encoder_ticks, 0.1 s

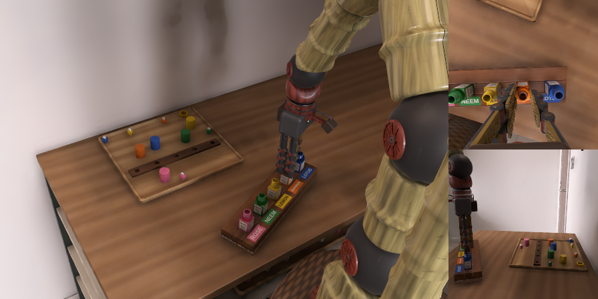R joints 41 0 37 108 1 34 -47, 366 -292 98, 1 0 -100, 8 -100 0, 25. Torso joints 185. Base. Camera -36 504 878, 47 -61 -65, -77 -63 4
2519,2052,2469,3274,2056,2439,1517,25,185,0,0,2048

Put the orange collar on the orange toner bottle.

2518,2055,2472,3274,2055,2433,1518,20,185,0,0,2048
